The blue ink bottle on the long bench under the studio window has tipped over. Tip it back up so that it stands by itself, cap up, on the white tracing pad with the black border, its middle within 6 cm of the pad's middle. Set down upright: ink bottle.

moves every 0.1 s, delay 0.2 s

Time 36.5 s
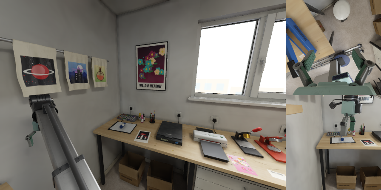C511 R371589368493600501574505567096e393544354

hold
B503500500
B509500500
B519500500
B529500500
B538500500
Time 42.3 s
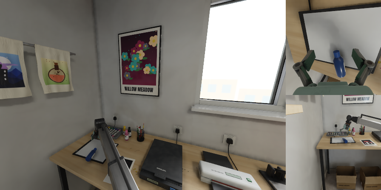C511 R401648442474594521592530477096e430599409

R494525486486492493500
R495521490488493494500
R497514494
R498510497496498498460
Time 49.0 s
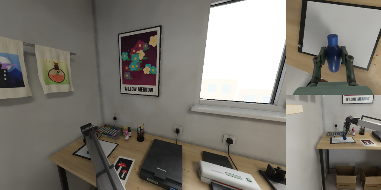C511 R397646431489590543599514496039e419600388

R500494513525497498500
R500497513525497498500
R500499512525497499500
R500500511525497498500
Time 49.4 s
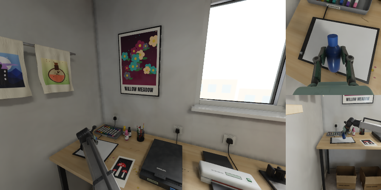C511 R397643436490574566599511503039e419605380

R500502511524498499500
R500504511524498499500
R501505510525498499500
R501507510525497499500
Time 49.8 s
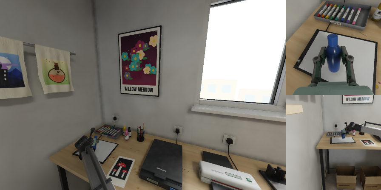C511 R397643440489553584599508508039e420616374

R500508508525497499500
R500509507524497499500
R500509505522497499500
R500508504518498500500
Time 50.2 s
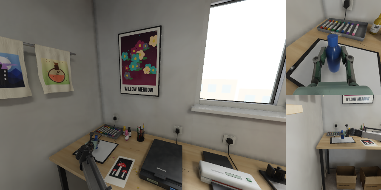C511 R397645443487528595599504513039e422630371

R500505502512498500500
hold
hold
hold
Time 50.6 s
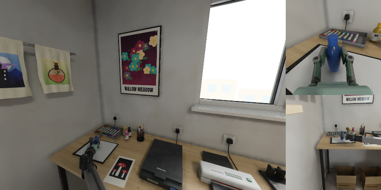C511 R397648445484507599599500516039e423643370

hold
R500503500
R500506500
R500507500
R500505500
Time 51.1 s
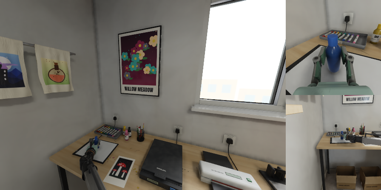C511 R397648445484505599599500516039e424645370

R500503500
hold
hold
hold
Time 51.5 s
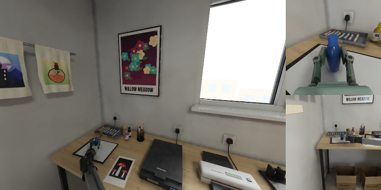C511 R397650445484505599599500516039e424646370

hold
R500501500500500500525
hold
hold
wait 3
